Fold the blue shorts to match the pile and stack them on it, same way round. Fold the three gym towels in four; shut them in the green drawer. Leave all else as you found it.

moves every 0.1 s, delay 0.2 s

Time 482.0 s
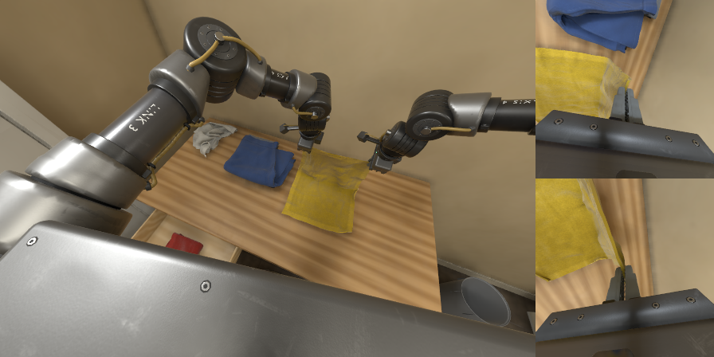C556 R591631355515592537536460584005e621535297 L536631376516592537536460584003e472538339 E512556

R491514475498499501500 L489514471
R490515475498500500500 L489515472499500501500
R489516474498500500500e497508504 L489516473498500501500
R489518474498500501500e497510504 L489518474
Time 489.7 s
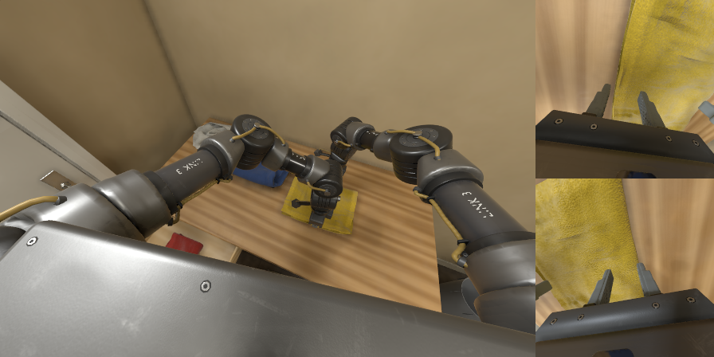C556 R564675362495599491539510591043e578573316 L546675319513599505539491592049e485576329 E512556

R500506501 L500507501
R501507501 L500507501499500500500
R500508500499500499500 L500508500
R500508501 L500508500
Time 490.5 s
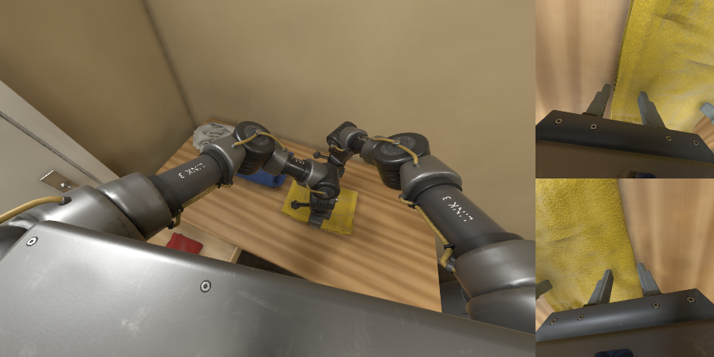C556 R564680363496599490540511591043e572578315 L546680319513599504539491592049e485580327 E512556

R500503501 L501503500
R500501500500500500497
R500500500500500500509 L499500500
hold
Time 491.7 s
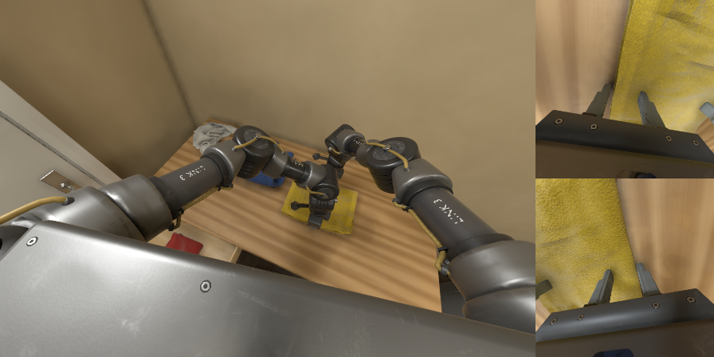C556 R564682363496599490539511591042e568581315 L546682319513599504539491592049e485582326 E512556

R500503499 L501503500
L501503500
hold
L500502500
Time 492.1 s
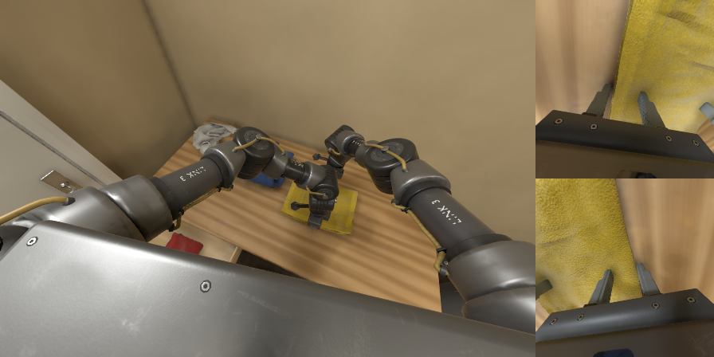C556 R565683363496599490539510591042e568582315 L546683320513599504538491592049e485583326 E512556

hold
L500503500
R500503499
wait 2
R500503499500500500494 L500503500499500501496
R499503499499500501500 L501503501
R499503498498500501490 L501502502500500501490
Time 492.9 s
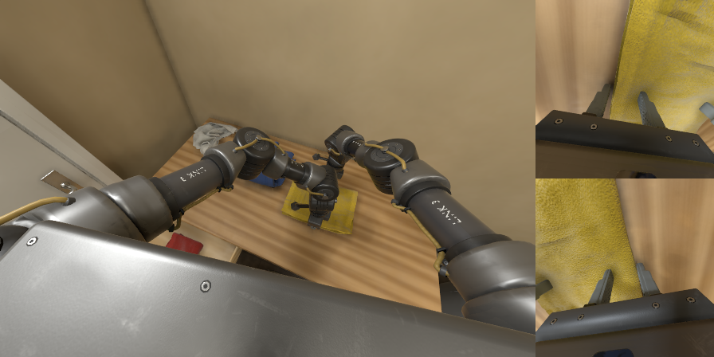C556 R565683363496600491539510591042e568582315 L547683320513599504538491592049e485583326 E512556

R499503498 L501502502501500500500
R499503498499500501495 L500503501500501500490
R499503497499500501500 L501503501500500499500
R500502498498500501494 L500503500500500500496
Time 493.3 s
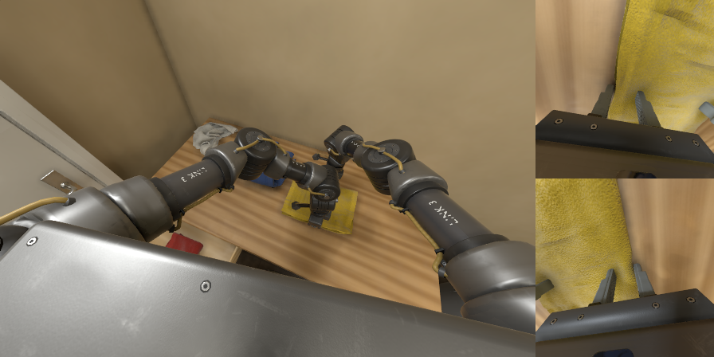C556 R564683363496599489539512591028e567582315 L547683321513599505538490592033e486583325 E512556

R500502498 L501503501501500500500
R499503498498500500495 L500503501501500500492
R499503498498500501500 L501502501501500499500
R499503498498500501494 L500503500501500499494
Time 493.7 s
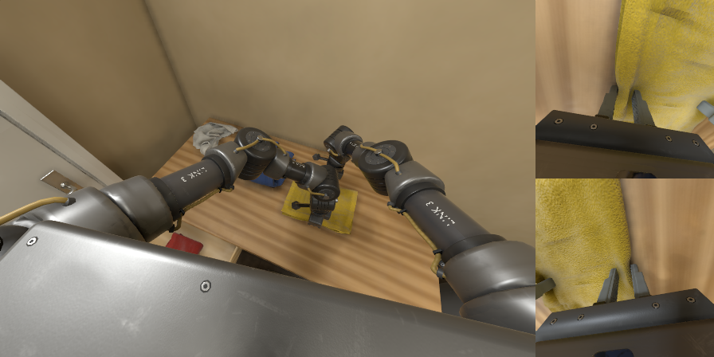C556 R564682362494599487539514591020e566583315 L547683322514599507538488592022e486583326 E512556

R499503498498500501500 L500503501502500499500
R499503498497500501492 L500503501502500499492
R499503498497500501493 L501503501502500499492
R500503499498500501495 L501503501502500499493
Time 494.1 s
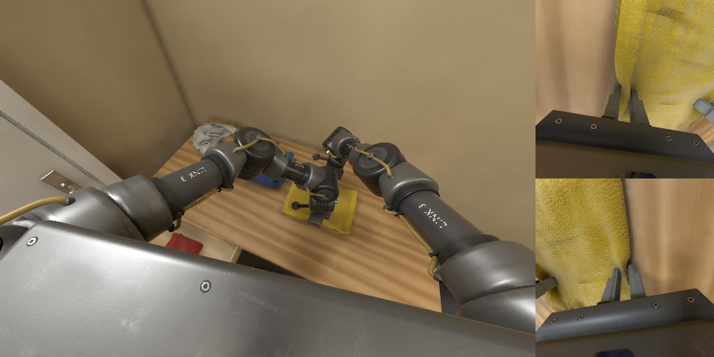C556 R564682361493598484539518590011e563584314 L548683323516598511538484591013e485583326 E512556

R500503499499500501495 L500503501502500499493
R500503500500500500495 L500503500501499500494
hold
R500503500500500500500
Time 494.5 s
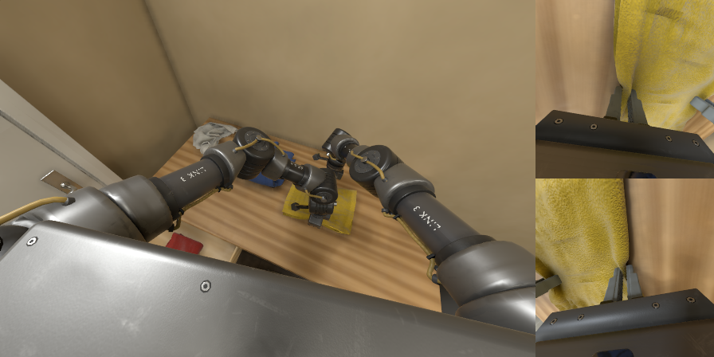C556 R563682360492598481539521590009e562586314 L548683323517597514537480591012e485583326 E512556

hold
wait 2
R501499501 L500499500499501500500
R501495501 L500495500e497501502
R501491501501500499500 L500491501498500500500e495500504
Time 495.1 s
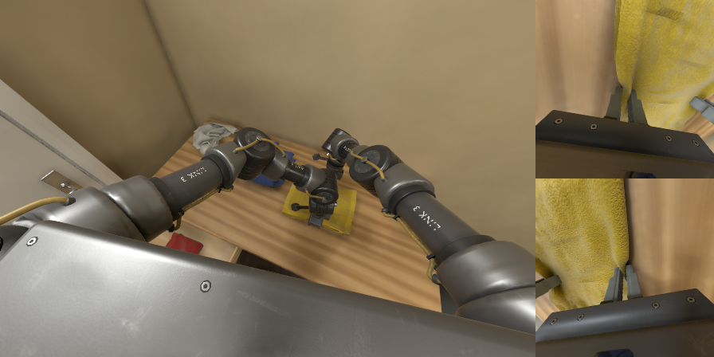C556 R563682360492598481539521590009e562586314 L548683323517598515537480591012e485583326 E512556

R501487500502500499500 L500487501498500500500e496498504
R500483499502500499500 L499483501498500501500e496493505
R500480499502500499500 L500480500498500501500e498489505
R500478499 L499478500498500501500
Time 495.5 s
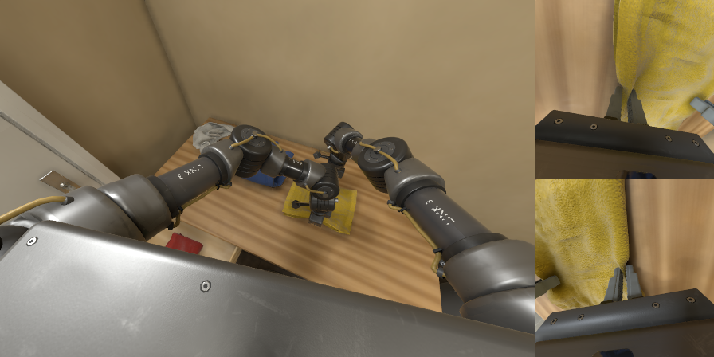C556 R564678360493598483539519590009e565581315 L548678323517598512537482591011e483582327 E512556

R500476499502500500500 L498477501498501501500
R498474499502502499500 L495474501498503501500
R497470499502504499500 L492471502499504501500
R496468498501505499500 L490468501499505501500
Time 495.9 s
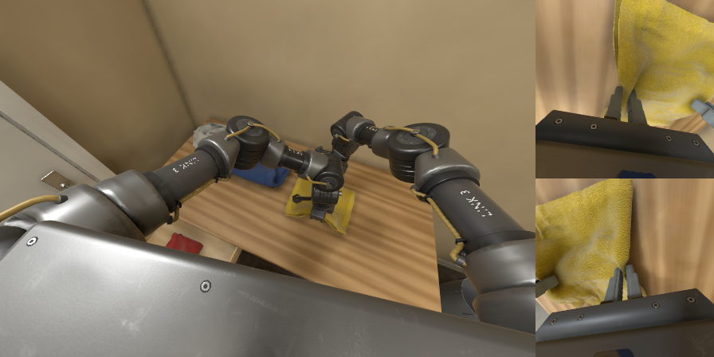C556 R563668360494599486540515590009e579570316 L547668323515598509539486591011e481576331 E512556

R495466497502506499500 L488466501499506501500e490470513
R495467497502506499500e518475498 L488466501499507501500e490468513
R496468497501506500500e514475498 L489468502499506501500e492473510
R496470498501506500500e510476499 L490471502499506501500e492478508
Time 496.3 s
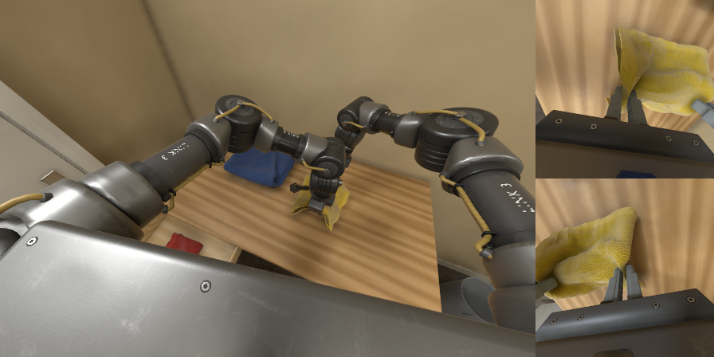C556 R561654359494599489547512587009e588560316 L542654324515599507547487587011e478565336 E512556

R496474498501505499500e507478499 L491474501499505501500e493480506
R497479499501504499500e505483500 L492479501499504501500
R498484499e503487499 L494483501
R499491499500502500500 L497491500
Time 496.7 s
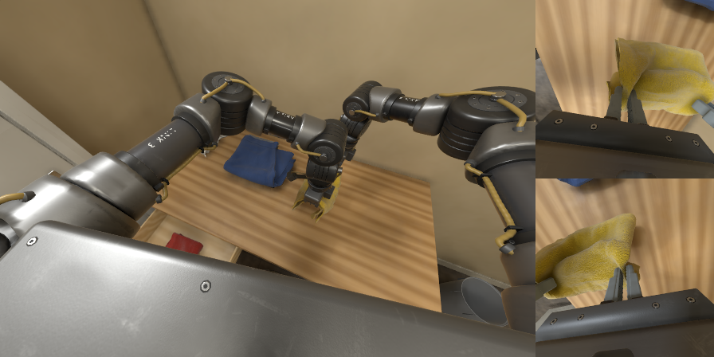C556 R560643358494599491553511584008e591551315 L539643325514599505553488584011e474556339 E512556

hold
R500500500 L500500500500501501500
hold
L499500500500500500500
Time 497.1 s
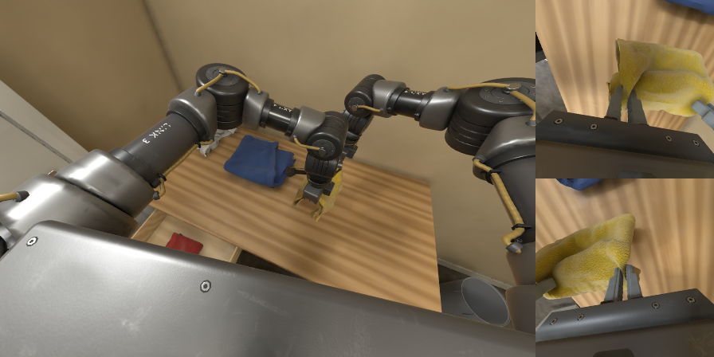C556 R560641358494599491554511583008e592549315 L538641325514599504553489584011e473554339 E512556

hold
hold
hold
hold
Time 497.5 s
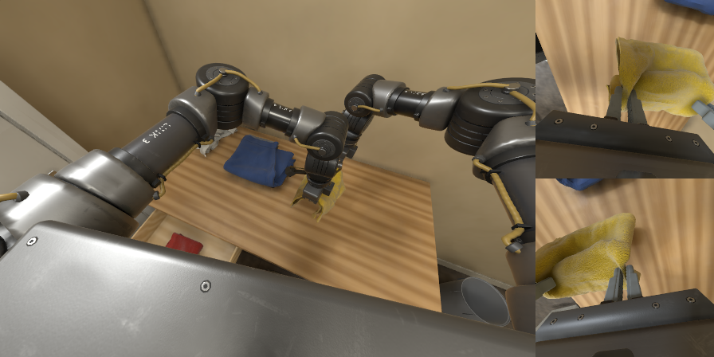C556 R560641358494599491554511583008e592549315 L538641325514599505554489584011e473554339 E512556

hold
hold
hold
hold
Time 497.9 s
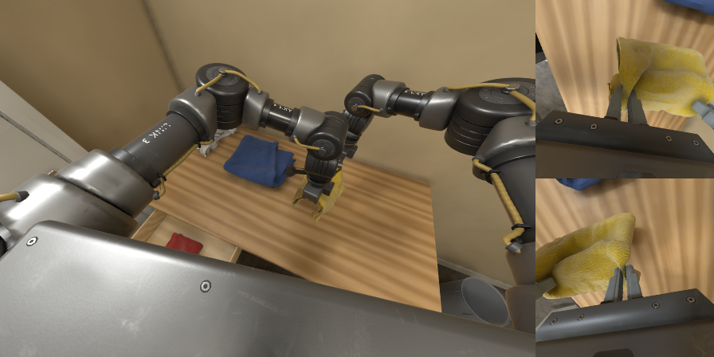C556 R560641358494599491554511583008e591549315 L537641325514599505554489584011e473554339 E512556

hold
hold
hold
hold
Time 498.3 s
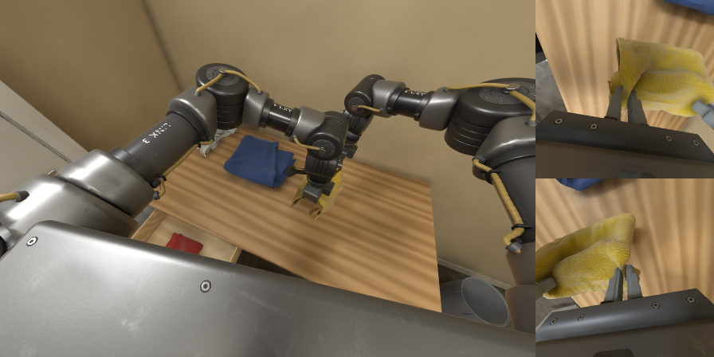C556 R560641358494599491554511583008e592549315 L538641325514599505554489584011e473554339 E512556

hold
hold
hold
hold
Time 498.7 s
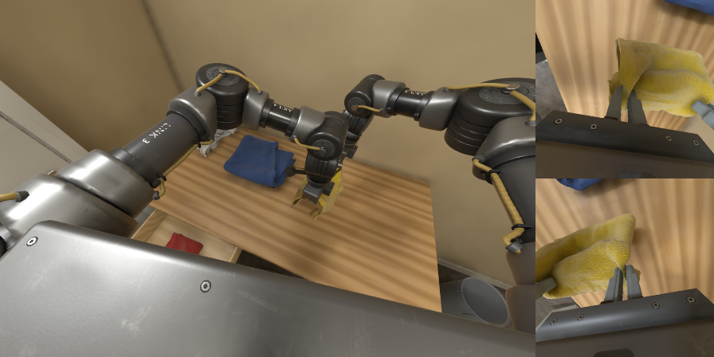C556 R560641358494599491554511583008e592549315 L538641325514599505554489584011e473554339 E512556

hold
hold
hold
hold
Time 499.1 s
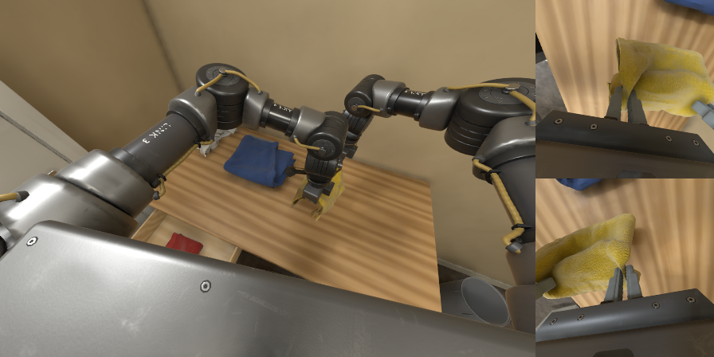C556 R560641358494599491554511583008e591549315 L537641325514599505554489584011e473554339 E512556

hold
hold
hold
hold
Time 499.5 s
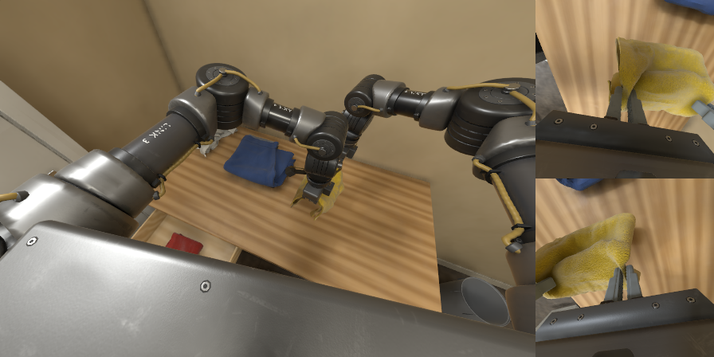C556 R560641358494599491554511583008e591549315 L538641325514599505554489584011e473554339 E512556

hold
hold
hold
hold
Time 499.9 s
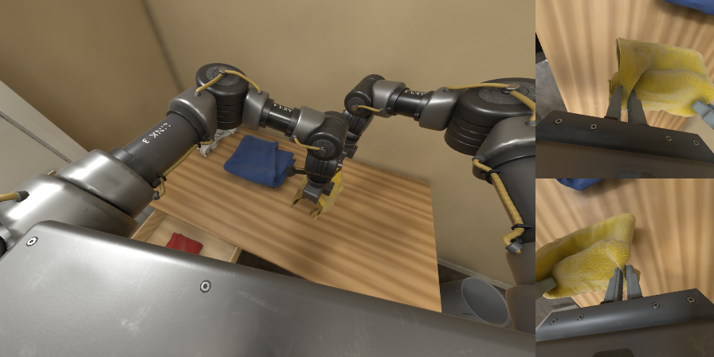C556 R560641358494599491554511583008e591549315 L538641325514599505554489584011e473554339 E512556

hold
R497497498501503500500 L495498501500503500500
R494495497501506499500e501494499 L489496503500505500500
R490493495500510499500e499490500 L484493506501509501500
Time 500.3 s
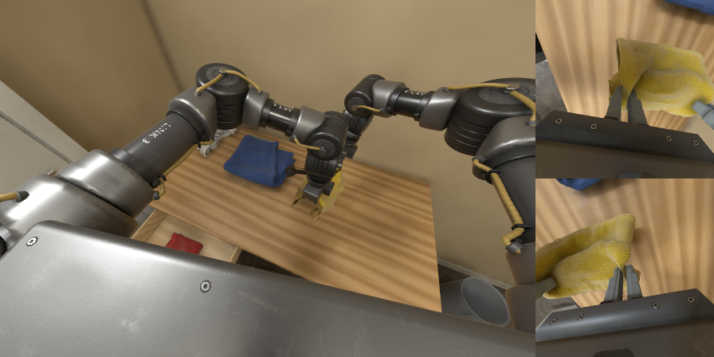C556 R559641358494599491555511583008e592549315 L537641325514599504555489583011e472554339 E512556

R487492494500512499500 L480492507501512501500
R485490492501515499500 L476490509501514501500
R485489491501517499500e504492499 L474490509501516501500
R485489491500517500500e501490499 L473489509501517501500
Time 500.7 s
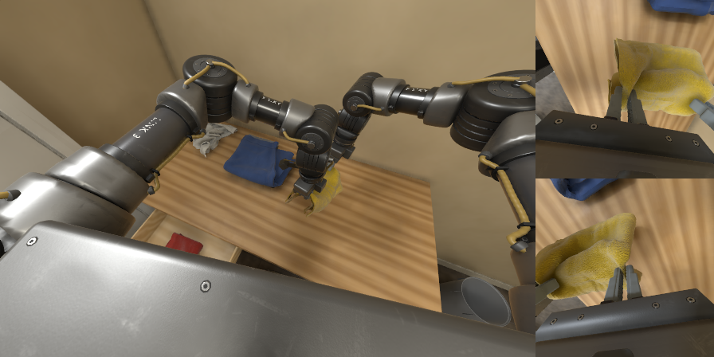C556 R555637356494600493568509573008e592546315 L529637328514599504567488573011e465551343 E512556

R483488491500517500500e497490500 L471488510501517501500
R482489491500518499500 L470489510501517502500
R482487492501518499500e498491500 L471488511502517502500
R483489490501518499500e497489500 L471489510502517501500
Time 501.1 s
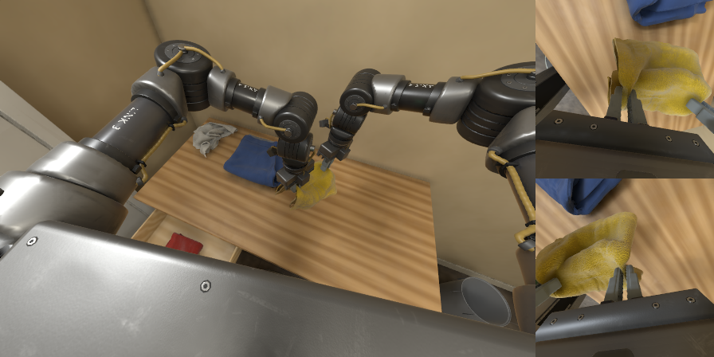C556 R548633352494600495584508554008e592543315 L517633332513599502583488554011e453546346 E512556

R484488490500518499500e494490501 L472488510501517501500
R484489491500518499500e495493501 L472488510501517501500
R484489492500517499500e493491501 L473490509501517501500
R485490492500515499500e491488501 L475491509501515501500
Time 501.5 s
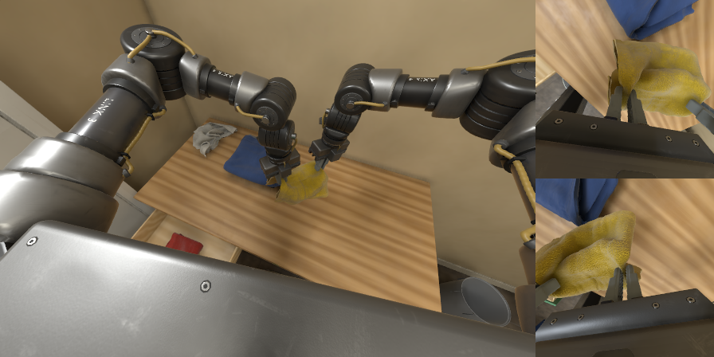C556 R542629349494600497594507535008e591540315 L507629336512599501593488535011e444542347 E512556

R487491493500514500500e492490501 L478491508501513502500
R490493494500511500500e497493500 L482492506501510501500
R493494495501508500500 L487495504501507501500
R496497497 L492498502
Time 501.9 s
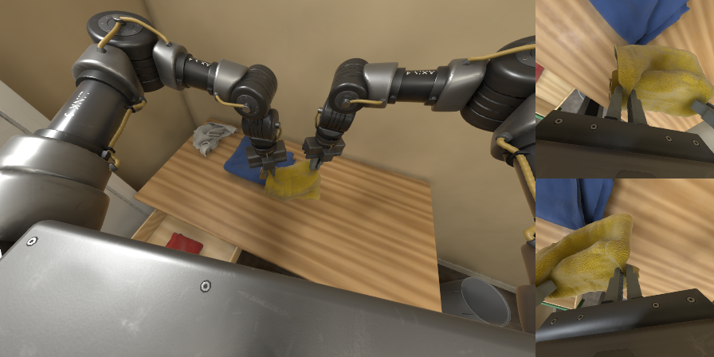C556 R536625346495600499599505515008e588536315 L498625340511599501598489515011e434537347 E512556

L497499501
L500499500500500500500
hold
hold
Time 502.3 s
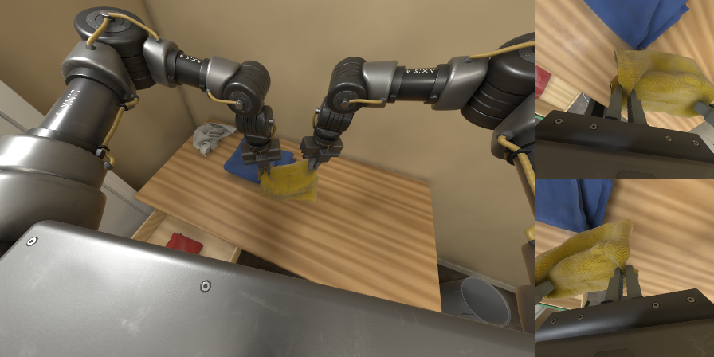C556 R534624345495600500599505510008e587535315 L494624341510599501599490511011e430536347 E512556

L500500500
hold
hold
B500500503
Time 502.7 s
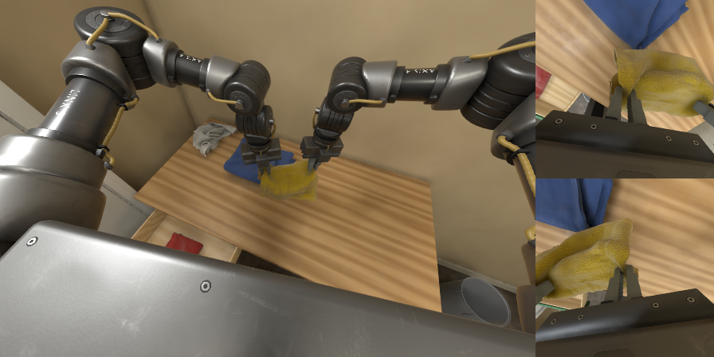C556 R534624345495600500599505510008e587535315 L495624341511599501599489510011e430536347 E512556

B500500509
B500500518
B500500527
R498499500 B500500535
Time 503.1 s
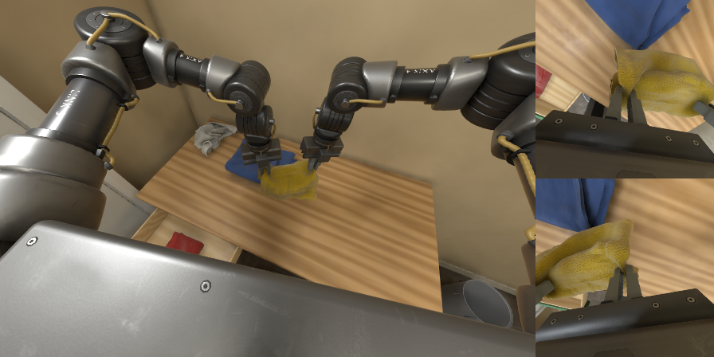C556 R534624345494600500599506510008e587535315 L494624341510599501599490510011e430536347 E512556

L498500500 B500500543
R498499500 B500500550
B500500556
R499500500 L499499499 B500500562
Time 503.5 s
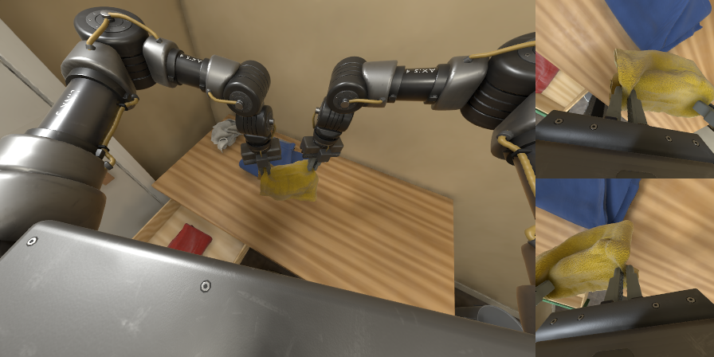C556 R534624345495600500599505510008e587535315 L494624341511599501599489510011e430536347 E512556

B500500568
R499500500500499500500 B500500573
L498500500 B500500576
B500500579
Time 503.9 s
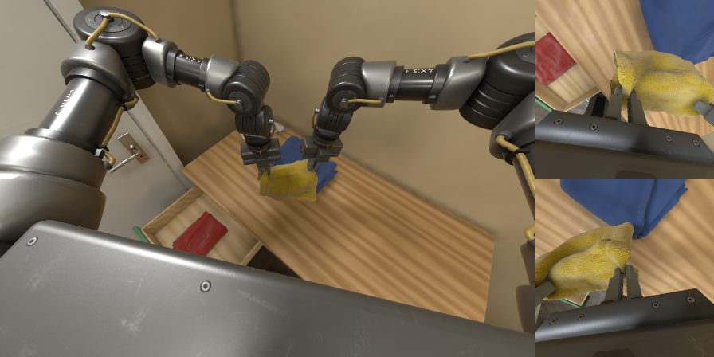C556 R534624345495600500599505510008e589535313 L494624341510599501599489510011e433536348 E512556

B500500580
R500499499500499500500 B500500583
B500500584
B500500582
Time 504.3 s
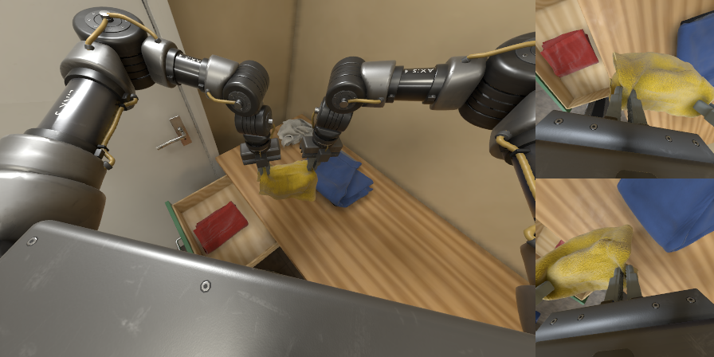C556 R534624345495600500599505510008e590535312 L494624341511599501599489510011e434536349 E512556

B500500581
B500500580
B500500577
B500500573
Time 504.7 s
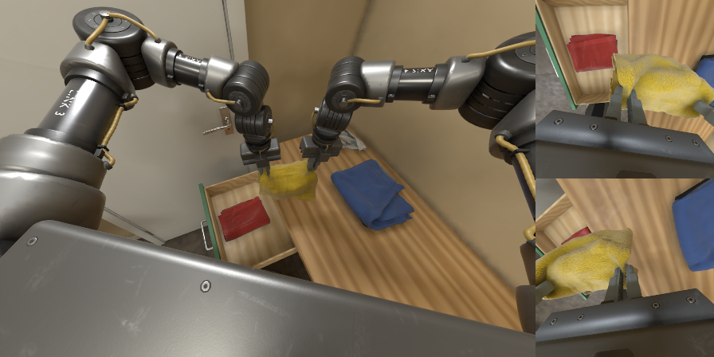C556 R534624345495600500599505510008e589535312 L494624341511599501599489510011e434536349 E512556

B500500568
B500500562
B500500554
L502499499 B500500547
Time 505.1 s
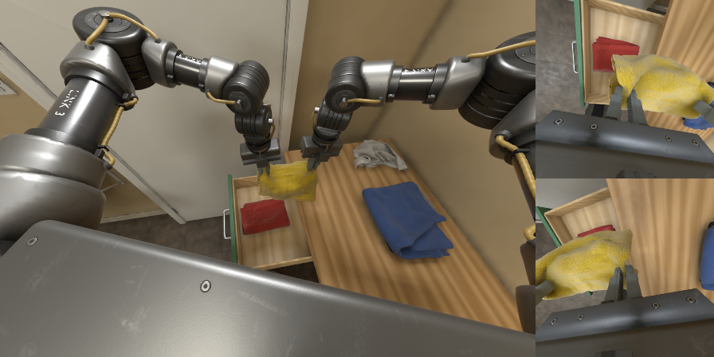C556 R534624345495600500599505510008e589535313 L494624341511599501599489510011e433536348 E512556

B500500540
R502500499 B500500534
B500500525
B500500516
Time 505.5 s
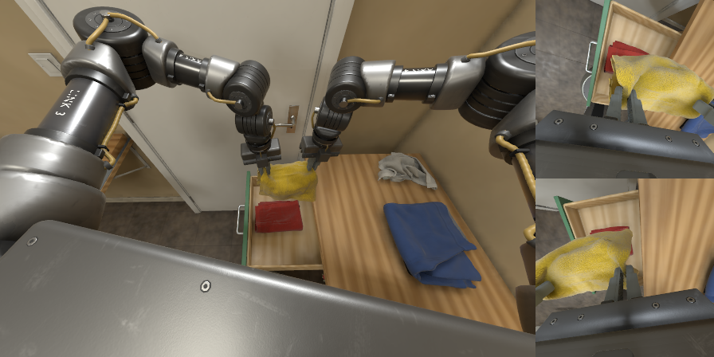C556 R534624345495600500599505510008e588535314 L494624341511599501599489510011e432536348 E512556

R501500499 L501500500 B500500507
hold
hold
hold
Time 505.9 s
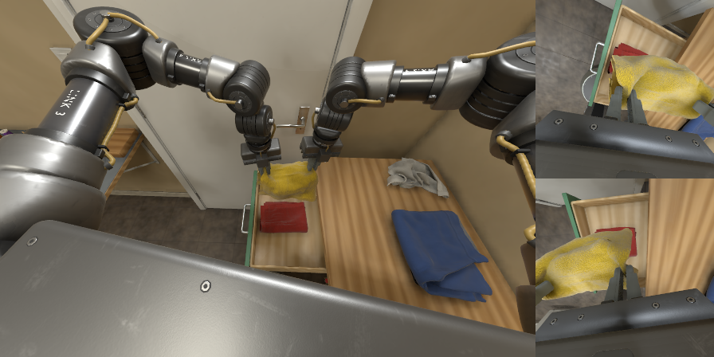C556 R534624345495600500599505510008e587535315 L495624341511599501599489510011e430536347 E512556

R500499500500500500500
hold
hold
hold
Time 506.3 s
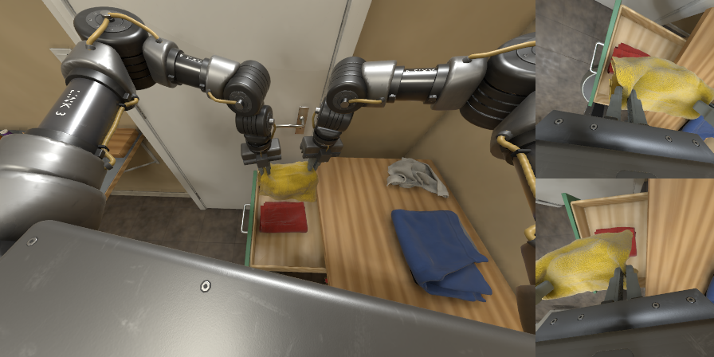C556 R534624345495600500599505510008e587535315 L495624341511599501599489510011e430536347 E512556

hold
hold
hold
hold
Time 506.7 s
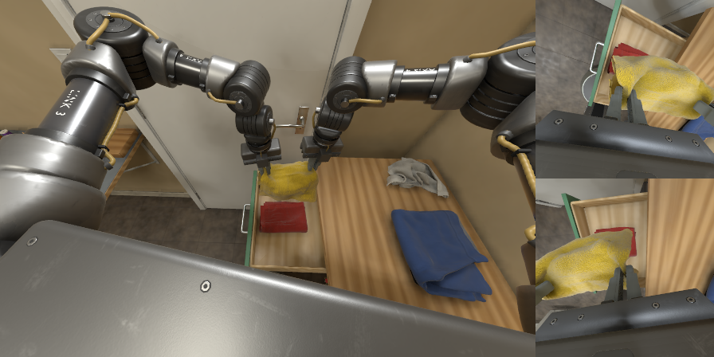C556 R534624345495600500599505510008e587535315 L494624341511599501599489510011e430536347 E512556

hold
hold
hold
hold
hold
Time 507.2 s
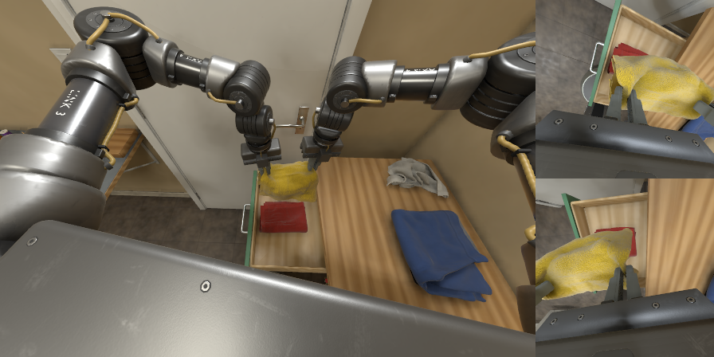C556 R534624345495600500599505510008e587535315 L494624341511599501599489510011e430536347 E512556

hold
R500504504502500500500 L500504505502500500500
R501509508504501499500 L501509510504501501500
R502514512506502498500 L502514515506502501500
R502517516508503497500 L502517519508503501500
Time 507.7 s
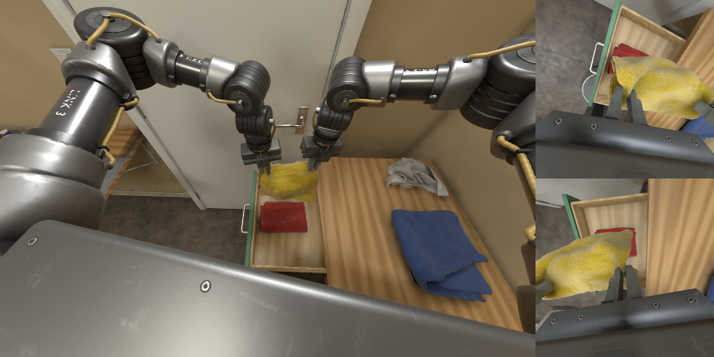C556 R534624346495600501599505510008e587535315 L494624342511599502599489510011e430536347 E512556

R503520519510504496500 L502520523510503501500
R502522520511504496500 L502521525511503501500
R502523521512504496500 L502523527512504501500
R503524522513505496500 L503523528513504501500
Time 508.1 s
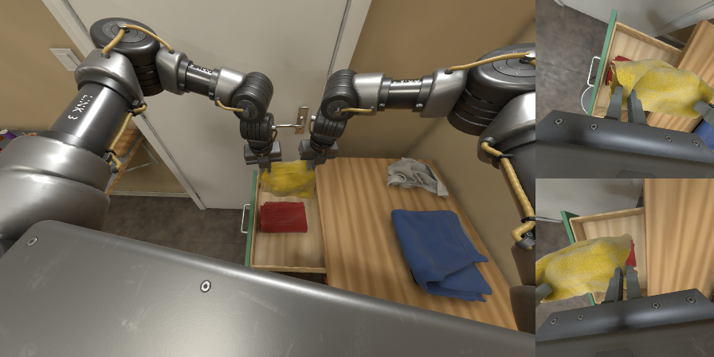C556 R535632353500599513600499505008e584541317 L496632350509599514599490505011e434542348 E512556

R503524522513505496500 L503523528512504502500
R503524522512505495500 L502523527512504502500
R503523522512505495500 L502524526512504501500
R502523521512505496500e489529501 L502524525512503501500e508517500
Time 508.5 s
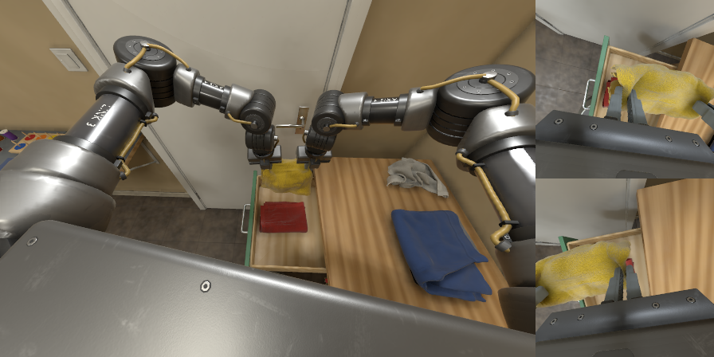C556 R536641361506596528600494499007e581547318 L497641361508596527600492498011e437547348 E512556

R502525520512503497500e496537498 L501525523512502500500e508518499
R502526518512501498500e501538496 L502525521512501500500
R502526517512501499500e504538494 L502526519512500500500
R501525516511501500500 L501525517511500499500
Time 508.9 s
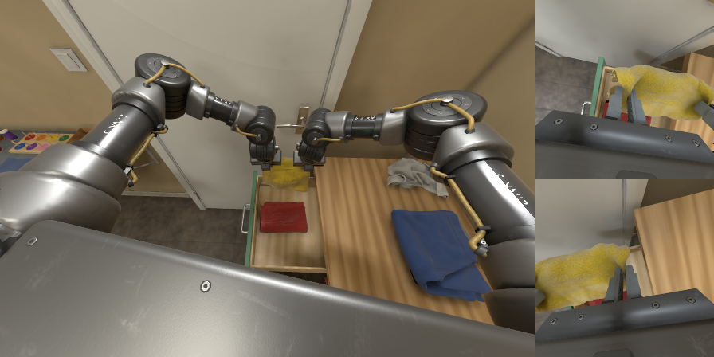C556 R537651369513590542599489491007e577559318 L498651371509590542600494493011e440555348 E512556

R501526516511500500500 L500525515511500499500
R501525516511500500500e499526494 L500524515511500499500
R500524514510500500500e500529492 L500525513509500499500
R501524512508500500500e496525493 L501524512508500499500e502525494
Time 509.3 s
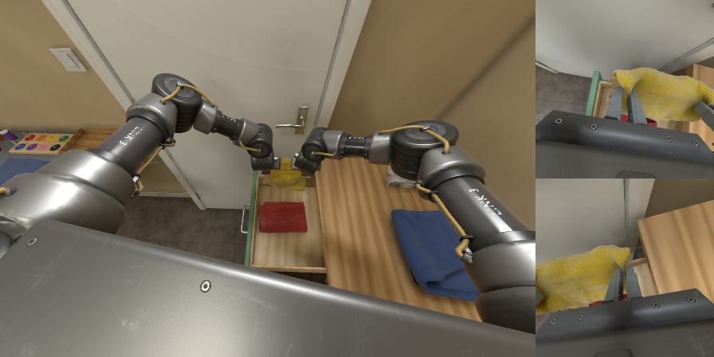C556 R538663377514581557599490489007e577575316 L498663379509581558599495492011e443567346 E512556

R501523510506500500500 L501522510506500500500e498526494
R500521508504500500500 L500521508504500500500e499523494
R499518506503500500500 L500519506e498520494
R500516505503500500500 L501516505502500499500e497519494
